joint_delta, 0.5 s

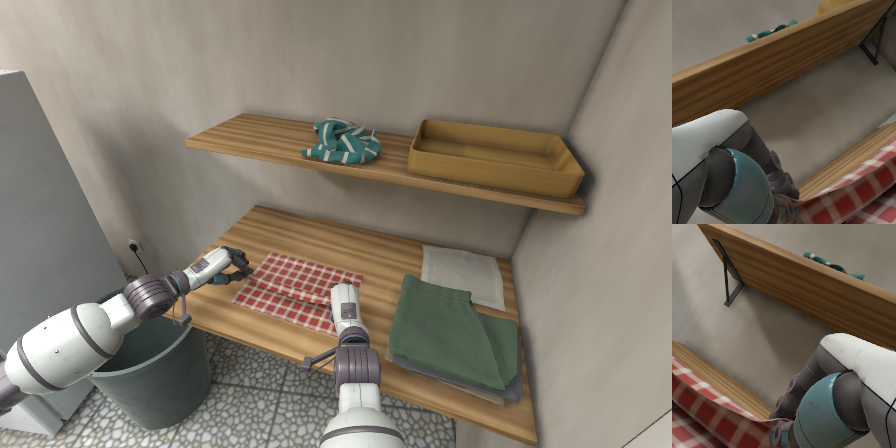R joints 31 33 -20 96 36 -12 0, 801 -226 855, 68 26 -69, 65 24 72, 0, tips 22 47 154, 30 63 155, 6 60 155. L joints 35 22 -28 98 3 -18 24, 803 67 862, 67 -27 -69, -64 25 -73, 0, tips 21 -47 154, 31 -63 155, 6 -61 154. Torso joints 501. Base. Camera 246 -393 1504, 78 26 -57, 33 -94 2

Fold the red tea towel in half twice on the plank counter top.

R471500503505494516498500t501518494i499488495m500495497 L470495507506486511495500t502482494i499513495m500503498 B500500500
